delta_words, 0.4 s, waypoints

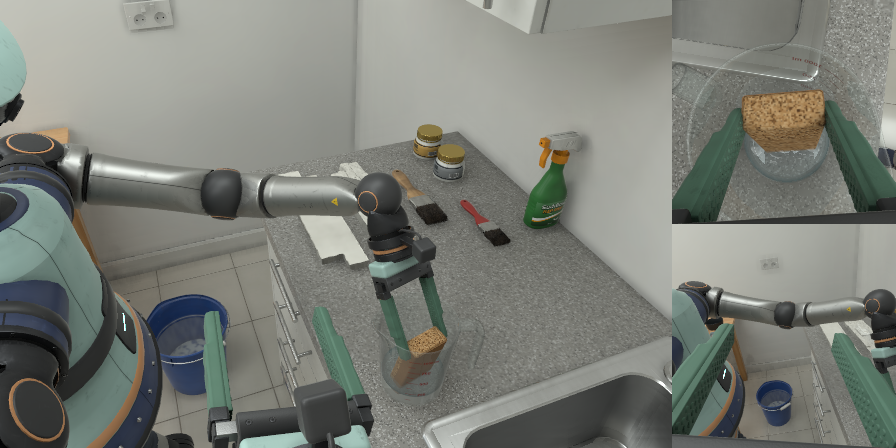R -55 343 293, -27 9 96, 95 21 25, 80. L 129 637 517, 30 84 -46, -82 -1 -57, 61. Camera 751, 0 62 78, 100 0 0

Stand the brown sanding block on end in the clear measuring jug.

R right 0 L up 1 tipaway 0 open 14
